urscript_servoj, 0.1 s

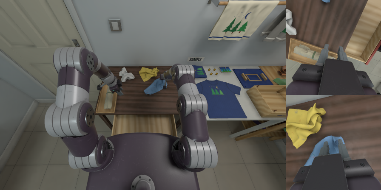R joints 0 73 6 66 -9 0 8, 691 -186 850, 58 0 -82, 1 -100 0, 31. L joints 4 23 33 93 31 29 -111, 466 159 962, 10 -24 -96, -98 -17 -6, 31. Torso joints 766. Base. Head 0 57. Camera 13 0 1628, 54 0 -84, 0 -100 0
servoj([-0.0044, 1.2702, 0.0999, 1.1505, -0.1505, 0.0053, 0.1473]) # right
rq_move(171) # right
servoj([0.0645, 0.4080, 0.5770, 1.6216, 0.5394, 0.5090, -1.9373]) # left
rq_move(171) # left
set_torso([0.766])
set_base([0.000, 0.000, 0.0000])
set_head([0.0016, 1.0008])

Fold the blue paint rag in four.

servoj([0.0009, 1.2445, 0.0716, 1.1864, 0.1064, 0.0860, -0.1088]) # right
servoj([0.0644, 0.4072, 0.5764, 1.6223, 0.5394, 0.5085, -1.9369]) # left
set_base([0.000, 0.000, 0.0001])
